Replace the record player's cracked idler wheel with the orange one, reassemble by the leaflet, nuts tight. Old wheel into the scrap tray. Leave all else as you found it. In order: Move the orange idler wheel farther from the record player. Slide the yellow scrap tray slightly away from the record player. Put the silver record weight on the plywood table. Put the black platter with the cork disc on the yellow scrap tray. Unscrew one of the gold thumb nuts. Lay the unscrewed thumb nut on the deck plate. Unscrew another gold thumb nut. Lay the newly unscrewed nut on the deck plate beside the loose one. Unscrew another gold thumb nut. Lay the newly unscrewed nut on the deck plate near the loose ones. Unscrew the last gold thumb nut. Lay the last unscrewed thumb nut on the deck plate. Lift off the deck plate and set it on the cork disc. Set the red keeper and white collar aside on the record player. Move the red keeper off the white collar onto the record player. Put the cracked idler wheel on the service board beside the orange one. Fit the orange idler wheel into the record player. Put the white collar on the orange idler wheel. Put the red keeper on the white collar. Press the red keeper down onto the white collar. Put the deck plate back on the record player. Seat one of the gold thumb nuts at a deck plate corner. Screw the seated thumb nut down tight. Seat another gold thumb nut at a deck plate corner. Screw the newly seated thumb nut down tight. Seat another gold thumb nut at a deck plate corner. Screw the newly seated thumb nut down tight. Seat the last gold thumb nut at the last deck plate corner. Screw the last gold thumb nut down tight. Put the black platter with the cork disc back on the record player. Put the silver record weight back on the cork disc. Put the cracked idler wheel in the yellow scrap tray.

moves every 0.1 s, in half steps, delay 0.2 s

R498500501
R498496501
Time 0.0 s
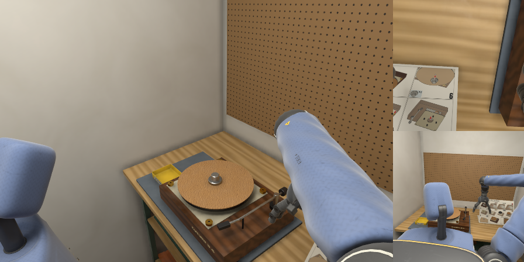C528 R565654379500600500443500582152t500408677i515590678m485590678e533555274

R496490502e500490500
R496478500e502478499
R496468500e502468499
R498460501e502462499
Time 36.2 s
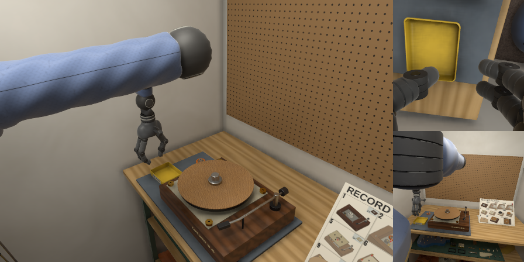C528 R445657498500600501424500435048t500464677i515534678m485534678e491533410

R588490449497504501500e535486427
R593498445499504502500e532492428
R590496445500504500500e529496428
R591496444500504500500e527496424
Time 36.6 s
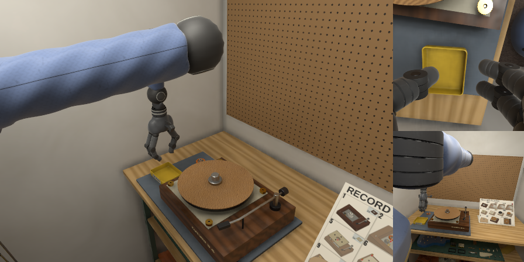C528 R461651489500600500422500437048t500464677i515534678m485534678e497527398

R591496444500504500500e523496426
R593496445499504497500e520496431
R592496446499504497500e518498435
R590498445498504499500e516496434
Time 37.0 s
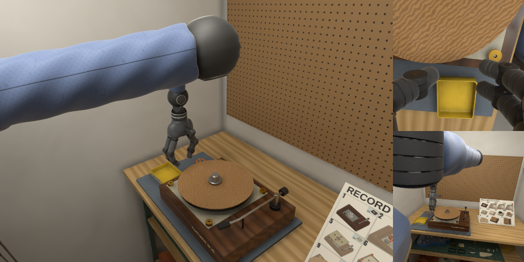C528 R481650477499600500421499439048t500464677i515534678m485534678e503525381

R590498445500504500500e513498439
R586496448500504500500
R575496454499504497500
R554496467499504497500
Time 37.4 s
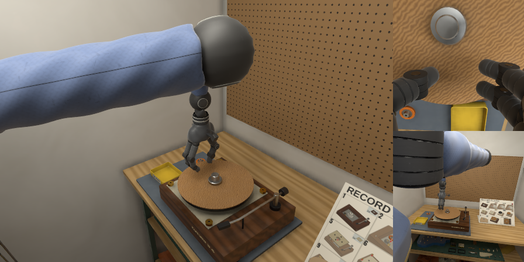C528 R501650466499600500419499442048t500464677i515534678m485534678e507525367

R530498481
R513500492
R499500497
hold
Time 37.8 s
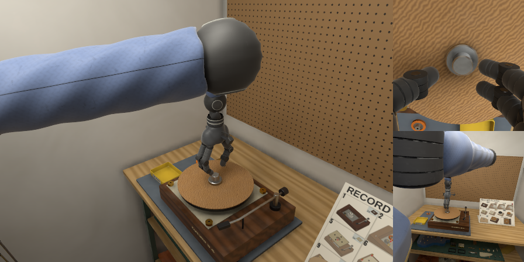C528 R512649460499600500418500443048t500464677i515534678m485534678e508525359

hold
R497500501
hold
R496500502
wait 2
